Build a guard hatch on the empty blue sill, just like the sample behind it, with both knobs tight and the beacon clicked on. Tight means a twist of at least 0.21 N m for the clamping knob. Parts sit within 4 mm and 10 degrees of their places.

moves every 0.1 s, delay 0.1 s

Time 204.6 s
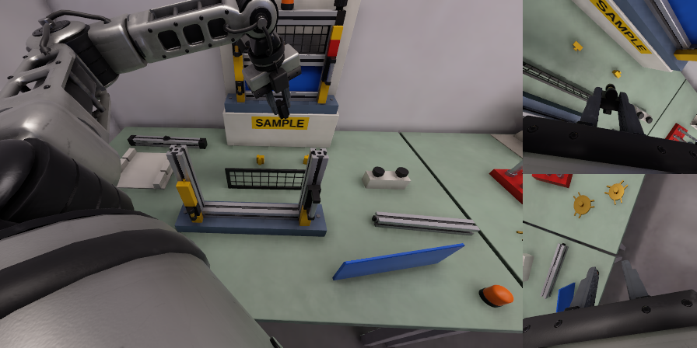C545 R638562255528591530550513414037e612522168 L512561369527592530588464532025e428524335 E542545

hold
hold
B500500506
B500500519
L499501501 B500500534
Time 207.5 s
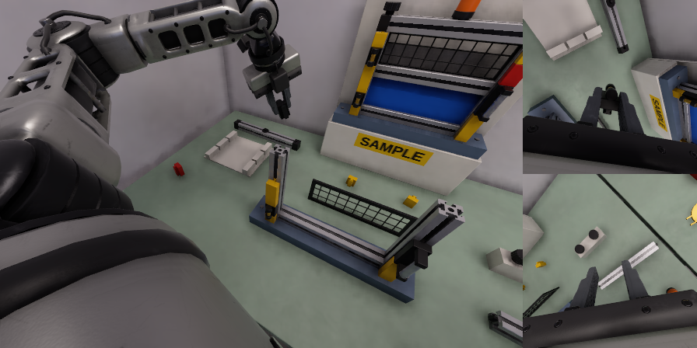C545 R638562257527591531551513415037e613522169 L510562369527591530587464533025e427524334 E542545

E416500
E406500
E418500
E448500
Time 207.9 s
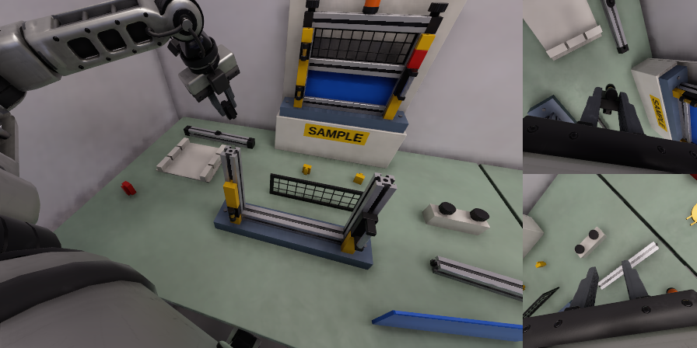C545 R621562301516591538576513437037e626522210 L463562365516591537572464560025e396524304 E522545

hold
hold
hold
hold
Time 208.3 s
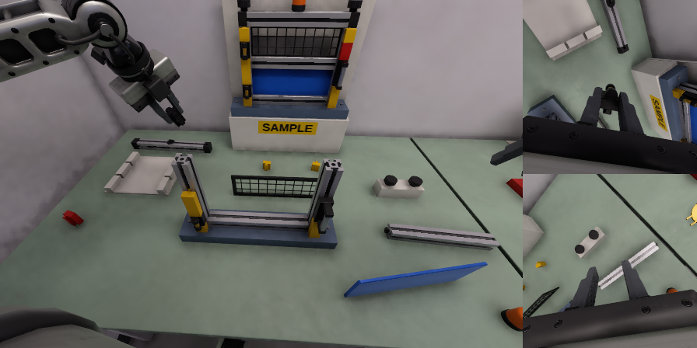C545 R611562316511591540584513447037e627522227 L446562359511591539563464568025e387524290 E515545

hold
hold
L501498495500510504500
L503495491499521509500
L504493487498529512500
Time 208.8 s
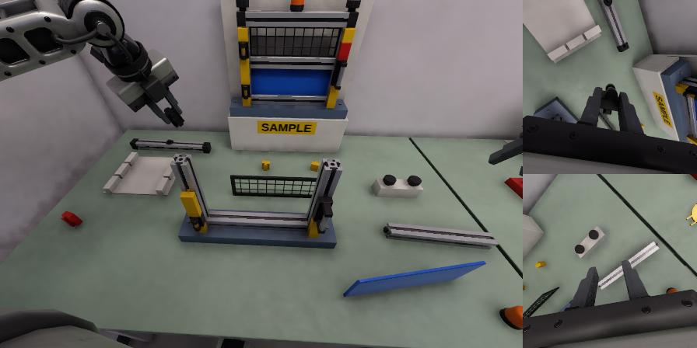C545 R611562316511591540584513447037e627522227 L446561358511592538571466562025e387524290 E515545

L505493486498533513500
L505492485498534513500
L505492485498535513500
L506492485498536512500
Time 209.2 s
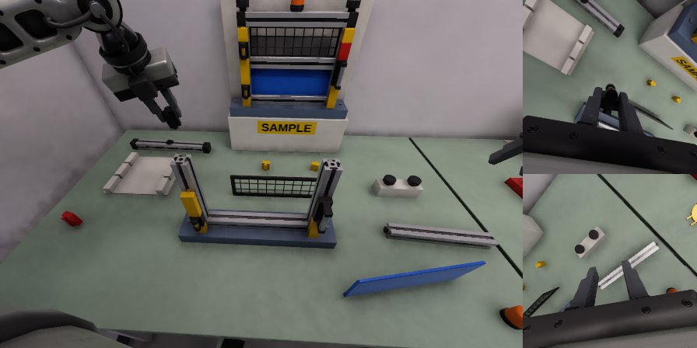C545 R611562316511591540584513447037e627522227 L448557351509595529598487514025e389522291 E515545

L506492485498536511500
L505493485497536510500e503493502
L505493485497536509500
L505492485497536509500
